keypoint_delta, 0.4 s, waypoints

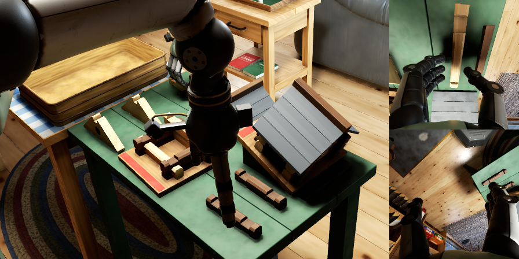R -16 519 602, 0 100 0, -16 0 99, 126, tips 0 -75 145, 23 74 147, 0 74 147, -23 74 147. L -105 806 1480, -2 100 0, 81 1 59, 37, tips 0 28 144, 23 -26 147, 0 -26 147, -23 -26 146. Base. Camera 1680, -6 57 82, 99 10 0

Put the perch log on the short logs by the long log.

R500500500 L506502504497500499504501504t500500500i500500500m500500500r500500500 B500500500
